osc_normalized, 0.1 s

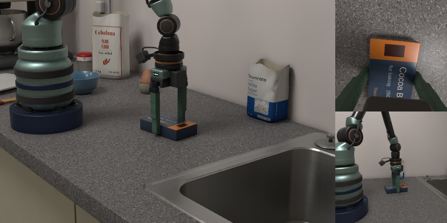R 298 -70 19, 1 0 -100, -73 -69 0, 72. Camera 265 -1288 414, 2 96 -29, 100 -2 0

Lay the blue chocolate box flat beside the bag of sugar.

[0.001, 0.000, -0.002, 0.000, 0.000, 0.000, -0.64]
